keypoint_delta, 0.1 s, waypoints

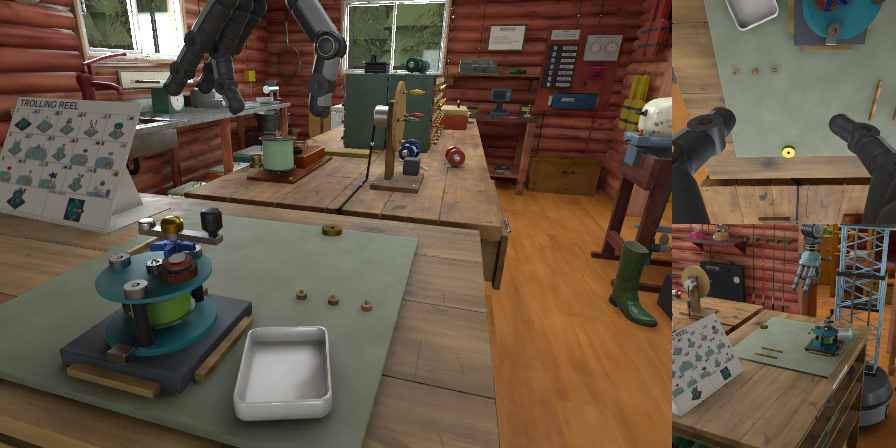R -74 30 510, 0 100 0, -93 0 36, 91, tips 0 -59 176, 30 124 158, 0 55 178, -30 124 158. Camera 1223, 0 35 93, 100 -1 0

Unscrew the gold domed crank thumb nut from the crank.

R430498456475501470521499529t500501500i500501499m500500500r500501499
